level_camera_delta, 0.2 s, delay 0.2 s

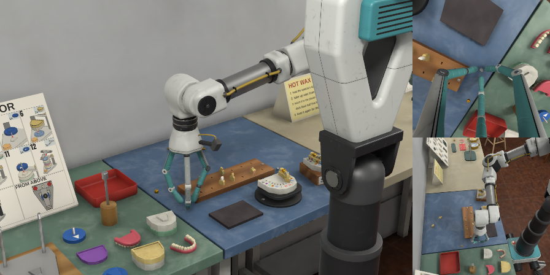R -56 843 1457, 0 100 0, -82 0 -57, 22, tips 0 -17 200, 15 9 200, -15 9 200. Base. Camera 869, 0 42 91, 100 1 0

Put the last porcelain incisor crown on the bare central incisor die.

R500494500500500500499t500500500i500500500m501500500 B500500500
